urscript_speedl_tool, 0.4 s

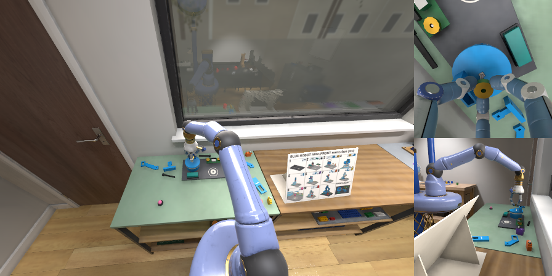R -99 708 602, 0 100 -1, -83 -1 -56, 20, tips 0 -18 146, 16 9 146, -16 9 146. Base. Camera 1622, 0 66 75, 100 0 0

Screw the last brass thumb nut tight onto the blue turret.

speedl(in_tool([-0.001, 0.003, 0.017, 0.00, 0.00, 0.00]), a=5)
rq_move(246)
set_thumb([0.000, 0.000, 0.000])
set_index([0.000, 0.000, 0.000])
set_middle([0.000, 0.000, 0.000])
set_base([0.000, 0.000, 0.000])
